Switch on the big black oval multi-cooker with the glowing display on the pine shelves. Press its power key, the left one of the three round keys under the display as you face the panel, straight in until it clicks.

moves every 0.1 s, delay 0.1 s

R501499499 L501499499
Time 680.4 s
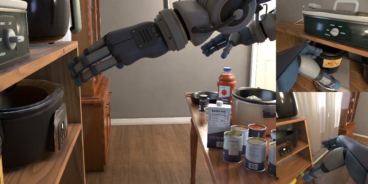C513 R553525485424561478465490593081t513490603i518589604m503590605r489590602e639456418 L482520382438558552566504575080t513510603i518411604m503411605r489410602e600456371

Rt506503501i500503499m500501500
Rt531522501i501508497m500508499r500503499
Rt548548489i503520488m500521494r499511496
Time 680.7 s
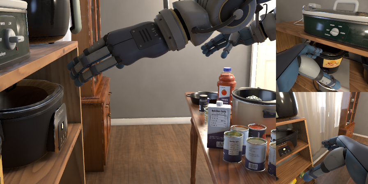C513 R553525485424561478465490593081t514490604i518590604m503590605r489590602e639456417 L482520382438558552566504575080t513510603i518411604m503411605r489410602e600456371

Rt541569472i504526481m500528489r497523487
Rt508573461i504523481m500524486r496525483
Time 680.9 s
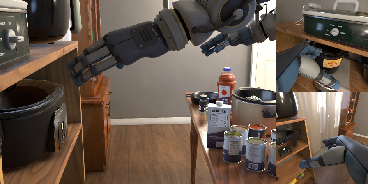C513 R553525485424561478465490593076t544510604i519597601m503600604r489594601e639456417 L482520382438558552566504575080t513510603i518411604m503411605r489410602e601456371

Rt488551470i502513487m500517487
Rt483526484i501504496m501508493
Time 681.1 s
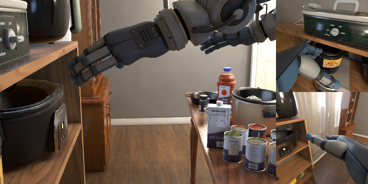C513 R553525485424561478465490593044t566559580i521613589m503618595r487612591e639456417 L482520382438558552566504575080t513510603i518411604m503411605r489410602e601456371

Rt490509495i501502498m501501499r500503497
Rt494499504i501495504m500474516r500493507
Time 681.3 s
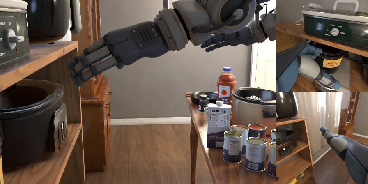C513 R553525485424561478465490593027t554582565i522617586m503626588r485619585e639456417 L482520381438558552566504575080t513510603i518411604m503411605r489410602e601456371

Rt492491511i502486511m500429511r503454518
Rt486486513i502479514m501414474r505419496
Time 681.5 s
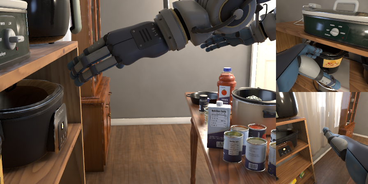C513 R553525485424561478465490593021t549584566i523616587m504619594r486618585e639456417 L482520381438558552566504575080t513510603i518411604m503411605r489410602e601456371

Rt481485509m501440452r506425461
Rt486491504i500491505r501462450
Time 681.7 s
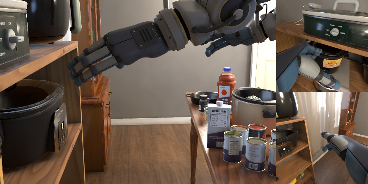C513 R553525485424561478465490593000t542576575i524604596m504554597r491569601e639456417 L482520381438558552566504575080t513510603i518411604m503411605r489410602e601456371

Rt492497500i500495502r500492471
Rt498498501m500500494r501500492
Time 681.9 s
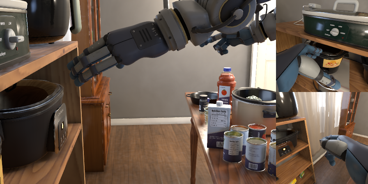C513 R553525485424561478465490593000t529569579i525596601m505533561r491530561e639456417 L482520381438558552566504575080t513510603i518411604m503411605r489410602e601456371

Rt500497501i500498501m500501495r500501495
R493505499501499500500
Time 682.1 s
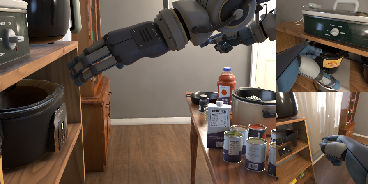C513 R553525485424561478465490593000t527568578i524593601m505533557r491531553e639456417 L482520381438558552566504575080t513510603i518411604m503411605r489410602e601456371

R479514498503498501500r500501497
R467523496504498502500
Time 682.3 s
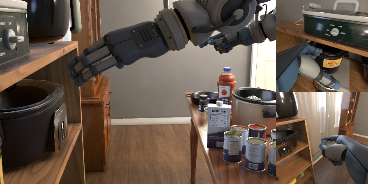C513 R552526485424561478465489593000t528566579i524593602m505534554r491532550e638456419 L482520381438558552566504575080t513510603i518411604m503411605r489410602e601456371

R460528495504498502500
R457531494505497502500
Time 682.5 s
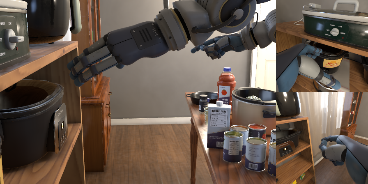C513 R544531484423560478463486592000t528565580i524593602m505534553r492532549e633456426 L482520381438558552566504575080t513510603i518411604m503411605r489410602e601456371

R457532493505497502500
R458532493505497502500
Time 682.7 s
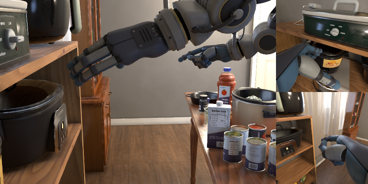C513 R535538483423560479461482590000t528565580i524593602m505534553r492532549e625457436 L482520381438558552566504575080t513510603i518411604m503411605r489410602e601456371

R458532492506497502500
R459533492506497502500
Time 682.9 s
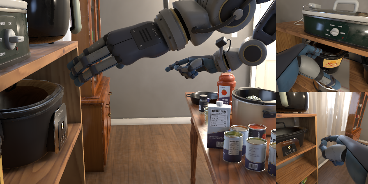C513 R525546481423560479459479589000t528565580i524593602m505534553r492532549e615461444 L482520381438558552566504575080t513510603i518411604m503411605r489410602e601456371

R460534491505497502500
R460534490505497503500
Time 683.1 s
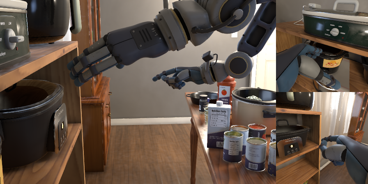C513 R516553480423560480458474587000t528565580i524593602m505534553r492532549e605466451 L482520381438558552566504575080t513510603i518411604m503411605r489410602e601456371

R460534489505497503500
R460534490505497502500
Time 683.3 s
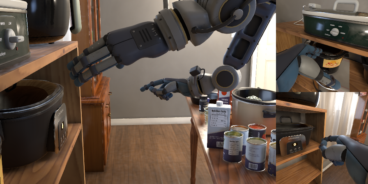C513 R506561478422559480456470585000t528565580i524593602m505534553r492532549e595473456 L482520381438558552566504575080t513510603i518411604m503411605r489410602e601456371

R461534489505497502500
R461534489505497502500
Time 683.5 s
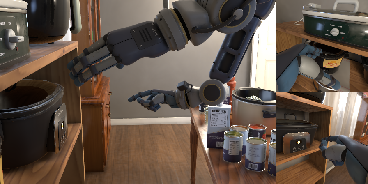C513 R497569475422559480454467582000t528565580i524593602m505534553r492532549e585481458 L482520381438558552566504575080t513510603i518411604m503411605r489410602e601456371

R461535488505497502500
R461535488505497502500
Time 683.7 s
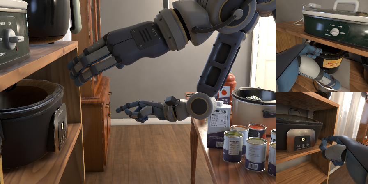C513 R488577473421558481453463580000t528565580i524593602m505534553r492532549e576490459 L482520381438558552566504575080t513510603i518411604m503411605r489410602e601456371

R462535487506497503500
R467530488505497502500
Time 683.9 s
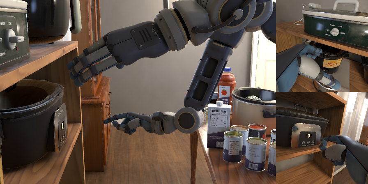C513 R479585470421558481452459577000t528565580i524593602m505534553r492532549e568499459 L482520381438558552566504575080t513510603i518411604m503411605r489410602e601456371

R474524491504497502500
R485514495
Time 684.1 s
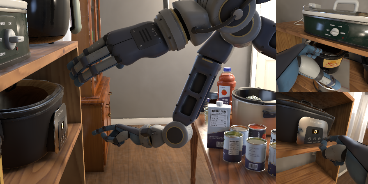C513 R471592468420558482450455574000t528565580i524593602m505534553r492532549e562508458 L482520381438558552566504575080t513510603i518411604m503411605r489410602e601456371

R495505497
R500499499e498500495 L501499500
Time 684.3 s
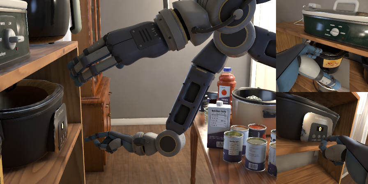C513 R467596467420557481450453573000t528565580i524593602m505534553r492532549e560514458 L482520381438558552566504575080t513510603i518411604m503411605r489410602e601456371

Re498500496
hold
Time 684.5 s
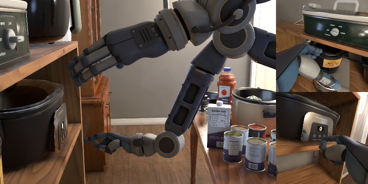C513 R467596466420557481450453573000t528565580i524593602m505534553r492532549e559514457 L482520381438558552566504575080t513510603i518411604m503411605r489410602e601456371

hold
hold
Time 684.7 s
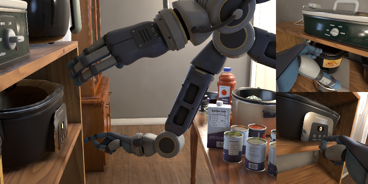C513 R467596466420557481450453573000t528565580i524593602m505534553r492532549e559514456 L482520382438558552566504575080t513510603i518411604m503411605r489410602e601456371

hold
R502498500
R502497500
hold
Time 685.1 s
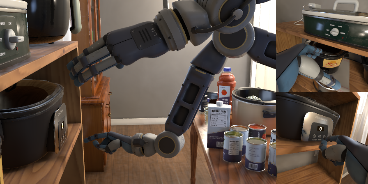C513 R467596466420557481450453573000t528565580i524593602m505534553r492532549e559514456 L482520382438558552566504575080t513510603i518411604m503411605r489410602e601456371

hold
R499499500
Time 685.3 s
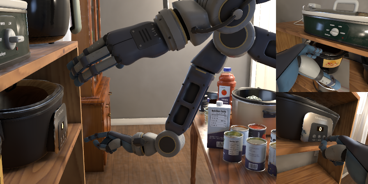C513 R468596467420557481450453573000t528565580i524593602m505534553r492532549e559513457 L482520382438558552566504575080t513510603i518411604m503411605r489410602e601456371

R489499502
R478499504
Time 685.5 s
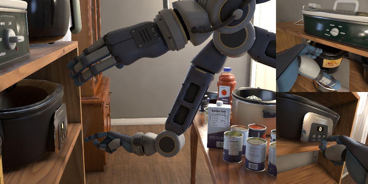C513 R467596467420557481450453573000t528565580i524593602m505534553r492532549e559513457 L482520382438558552566504575080t513510603i518411604m503411605r489410602e601456371

R474499505
R475499504
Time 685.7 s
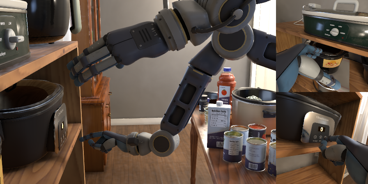C513 R462596468420557481450453573000t528565580i524593602m505534553r492532549e558516456 L482520382438558552566504575080t513510603i518411604m503411605r489410602e601456371

R479498501501500500500
R484498500
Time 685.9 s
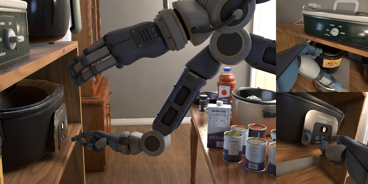C513 R456596469420557481450453573000t528565580i524593602m505534553r492532549e557519456 L482520382438558552566504575080t513510603i518411604m503411605r489410602e601456371

R490499500
R493499500
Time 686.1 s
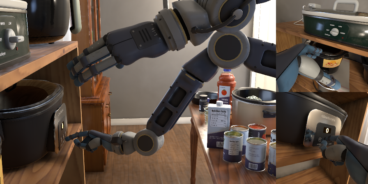C513 R452596469420557482450453572000t528565580i524593602m505534553r492532549e556521455 L482520382438558552566504575080t513510603i518411604m503411605r489410602e601456371

R494499499
R495499499
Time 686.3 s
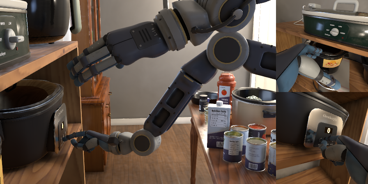C513 R451596469420557482450453572000t528565580i524593602m505534553r492532549e555522454 L482520382438558552566504575080t513510603i518411604m503411605r489410602e601456371

R496499499
hold
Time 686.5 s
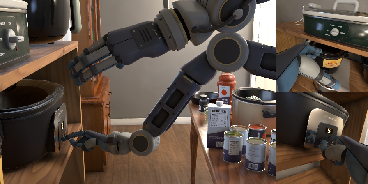C513 R450595469419557482451452573000t528565580i524591603m505534553r492532549e555523454 L482520382438558552566504575080t513510603i518411604m503411605r489410602e601456371

hold
Ri501503499
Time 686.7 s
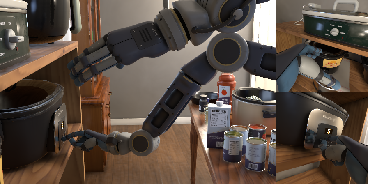C513 R450595469419556483451452573000t528565580i524590603m505534553r492532549e555523454 L482520382438558552566504575080t513510603i518411604m503411605r489410602e600456371

R498500498
R505500498i501503498
R516500499i501503498
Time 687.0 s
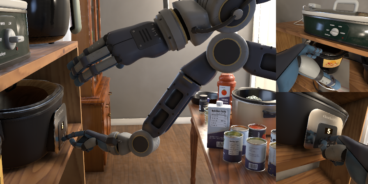C513 R450595469419556483451452573000t528565580i524591603m505534553r492532549e555523454 L482520382438558552566504575080t513510603i518411604m503411605r489410602e600456371

R531499500 L502499499
R542497500i500500501
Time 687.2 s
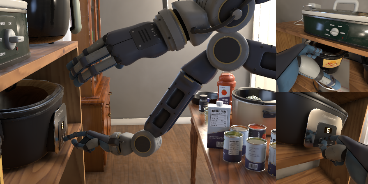C513 R453596469420557482450452573000t528565580i524593601m505534553r492532549e556521455 L482520382438558552566504575080t513510603i518411604m503411605r489410602e600456371

R547498500i500499501
R547499501
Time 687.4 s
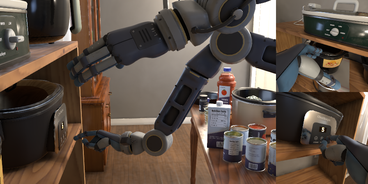C513 R462595469420557482450453573000t528565580i525594601m505534553r492532549e558516457 L482520382438558552566504575080t513510603i518411604m503411605r489410602e601456371

R540499500
R531498500
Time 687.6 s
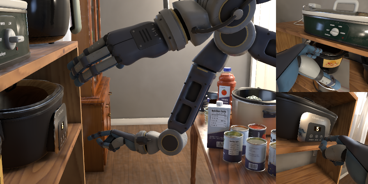C513 R472595469420557482450453572000t528565580i525592602m505534553r492532549e561512459 L482520382438558552566504575080t513510603i518411604m503411605r489410602e601456371

R517498500
L501499499
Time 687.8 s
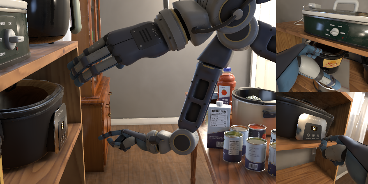C513 R479595469420557482450453572000t528565580i525592602m505534553r492532549e563509460 L482520382438558552566504575080t513510603i518411604m503411605r489410602e601456371

hold
hold
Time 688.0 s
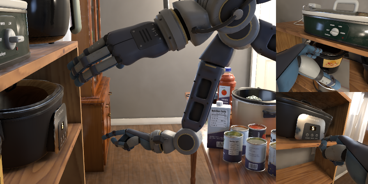C513 R480595469420557482450453572000t528565580i525592602m505534553r492532549e563508460 L482520381438558552566504575080t513510603i518411604m503411605r489410602e601456371

hold
hold
R501500499
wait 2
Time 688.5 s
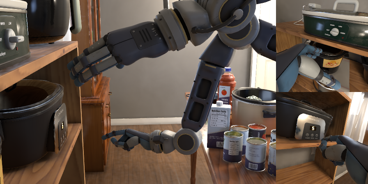C513 R480595469420557482450453572000t528565580i525592602m505534553r492532549e563509461 L482520381438558552566504575080t513510603i518411604m503411605r489410602e601456371

hold
hold
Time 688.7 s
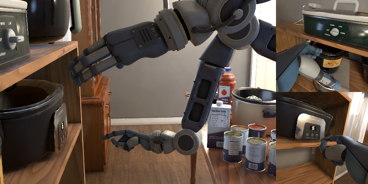C513 R480595469420557482450453572000t528565580i525592602m505534553r492532549e563509461 L482520381438558552566504575080t513510603i518411604m503411605r489410602e601456371

hold
hold
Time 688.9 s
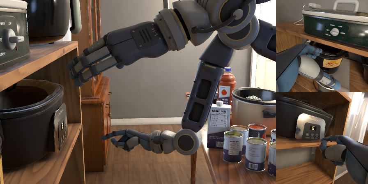C513 R480595469420557482450453572000t528565580i525592602m505534553r492532549e563509461 L482520381438558552566504575080t513510603i518411604m503411605r489410602e601456371

hold
hold
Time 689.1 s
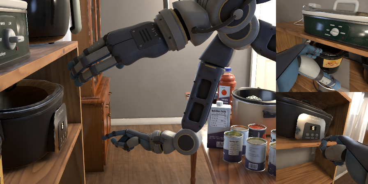C513 R480595469420557482450453572000t528565580i525592602m505534553r492532549e563509461 L482520381438558552566504575080t513510603i518411604m503411605r489410602e601456371

hold
